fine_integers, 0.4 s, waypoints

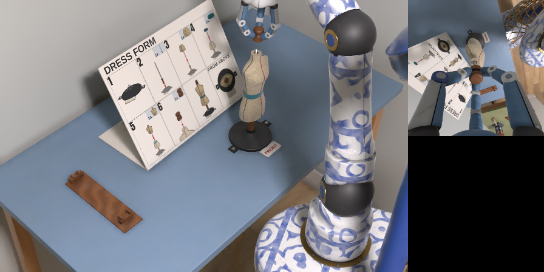R 360 -301 354, 0 1 -100, -19 98 0, 16, tips 0 -17 145, 15 8 146, -13 7 146. Base. Camera 7 972 1288, 26 -67 -70, -93 -36 0
36018,-30085,35437,-2950,31240,78,1637,0,-1707,14547,1475,820,14582,-1271,721,14575,0,0,0

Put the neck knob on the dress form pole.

36132,-30148,34980,-2938,31249,53,143,0,-678,14044,-25,-181,13782,230,-79,13776,12,-8,3
